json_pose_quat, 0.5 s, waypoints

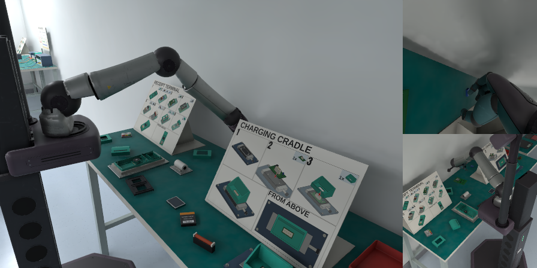R 686 -272 54, -34 -56 -75, 85 -52 1, 21, tips 15 22 124, 15 72 126, 6 44 74, -10 41 66, -22 39 60. Base. Camera -20 -990 583, 48 80 -37, 86 -51 0
{"arm": {"position": [0.686, -0.272, 0.054], "rotation": [0.175, 0.817, 0.458, -0.304], "gripper": 0.021, "thumb": [0.015, 0.022, 0.124], "index": [0.015, 0.072, 0.126], "middle": [0.006, 0.044, 0.074], "ring": [-0.010, 0.041, 0.066], "little": [-0.022, 0.039, 0.060]}, "base": [0.000, 0.000, 0.000]}

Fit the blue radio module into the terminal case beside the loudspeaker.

{"arm": {"position": [0.705, -0.376, 0.030], "little": [-0.021, 0.039, 0.059]}}
